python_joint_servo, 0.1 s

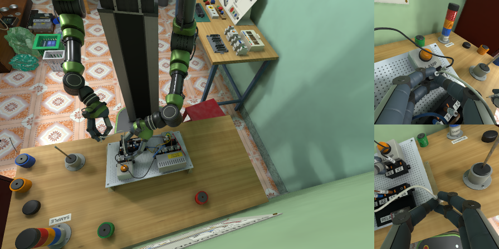R joints -6 -34 107 69 -42 43, 377 -122 86, 71 7 -70, -5 -99 -15, 0, tips 0 -5 144, 12 10 147, -12 0 144. L joints -10 -12 91 74 -68 22, 474 -4 118, 68 -53 -52, -56 -82 11, 0, tips 0 4 142, 12 -10 147, -12 1 142. Torso joints 738. Base. Camera 733 119 801, -49 16 -86, 9 99 13
right.servo_j([-0.098, -0.595, 1.868, 1.210, -0.737, 0.744])
right.gripper.move(0.000)
right.move_thumb(0.000, -0.005, 0.144)
right.move_index(0.012, 0.010, 0.147)
right.move_middle(-0.012, 0.000, 0.144)
left.servo_j([-0.172, -0.210, 1.594, 1.285, -1.190, 0.385])
left.gripper.move(0.000)
left.move_thumb(0.000, 0.004, 0.142)
left.move_index(0.012, -0.010, 0.147)
left.move_middle(-0.012, 0.001, 0.142)
torso.move(0.738)
base.move(0.000, 0.000, 0.000)

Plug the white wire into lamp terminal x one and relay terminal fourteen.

right.servo_j([-0.098, -0.594, 1.869, 1.208, -0.739, 0.747])
right.move_thumb(0.000, 0.010, 0.136)
right.move_index(0.012, -0.007, 0.140)
right.move_middle(-0.012, -0.007, 0.140)
left.servo_j([-0.166, -0.204, 1.576, 1.284, -1.193, 0.382])
left.move_thumb(0.000, -0.021, 0.126)
left.move_index(0.012, 0.017, 0.132)
left.move_middle(-0.012, 0.016, 0.134)
